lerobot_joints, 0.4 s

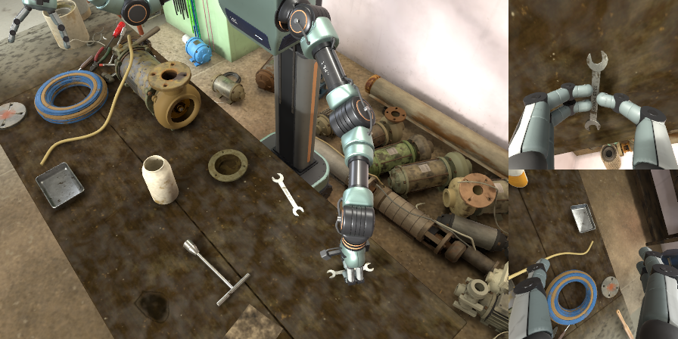R joints 76 10 68 27 -113 21, 712 -248 386, 50 30 -81, 86 -30 42, 126, tips 0 -75 146, 12 74 147, -12 74 147. L joints 29 62 42 -132 86 -161, 407 765 18, 4 8 -100, -50 -86 -9, 5, tips 0 13 130, 12 -9 130, -12 -9 131. Torso joints 686. Camera 865 1013 1106, -35 -50 -79, -77 63 -5
{"right_j1.pos": 76.2, "right_j2.pos": 10.1, "right_j3.pos": 67.8, "right_j4.pos": 26.6, "right_j5.pos": -112.5, "right_j6.pos": 21.2, "right_grip.pos": 100, "right_thumb_x.pos": 0.0, "right_thumb_y.pos": -74.9, "right_thumb_z.pos": 145.6, "right_index_x.pos": 11.5, "right_index_y.pos": 73.7, "right_index_z.pos": 146.7, "right_middle_x.pos": -11.5, "right_middle_y.pos": 73.7, "right_middle_z.pos": 146.7, "left_j1.pos": 29.4, "left_j2.pos": 61.6, "left_j3.pos": 41.7, "left_j4.pos": -131.8, "left_j5.pos": 85.7, "left_j6.pos": -160.8, "left_grip.pos": 4, "left_thumb_x.pos": 0.0, "left_thumb_y.pos": 13.1, "left_thumb_z.pos": 129.6, "left_index_x.pos": 11.5, "left_index_y.pos": -8.6, "left_index_z.pos": 130.4, "left_middle_x.pos": -11.5, "left_middle_y.pos": -8.6, "left_middle_z.pos": 130.7, "t1.pos": 686.4}

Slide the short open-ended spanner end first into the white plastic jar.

{"right_j1.pos": 76.2, "right_j2.pos": 10.1, "right_j3.pos": 67.8, "right_j4.pos": 26.6, "right_j5.pos": -112.5, "right_j6.pos": 21.2, "right_grip.pos": 100, "right_thumb_x.pos": 0.0, "right_thumb_y.pos": -74.9, "right_thumb_z.pos": 145.6, "right_index_x.pos": 11.5, "right_index_y.pos": 73.6, "right_index_z.pos": 146.8, "right_middle_x.pos": -11.5, "right_middle_y.pos": 73.6, "right_middle_z.pos": 146.8, "left_j1.pos": 29.1, "left_j2.pos": 62.6, "left_j3.pos": 43.3, "left_j4.pos": -131.0, "left_j5.pos": 87.2, "left_j6.pos": -160.1, "left_grip.pos": 0, "left_thumb_x.pos": 0.0, "left_thumb_y.pos": 6.2, "left_thumb_z.pos": 125.4, "left_index_x.pos": 11.5, "left_index_y.pos": -3.6, "left_index_z.pos": 127.8, "left_middle_x.pos": -11.5, "left_middle_y.pos": -3.7, "left_middle_z.pos": 127.8, "t1.pos": 686.4}
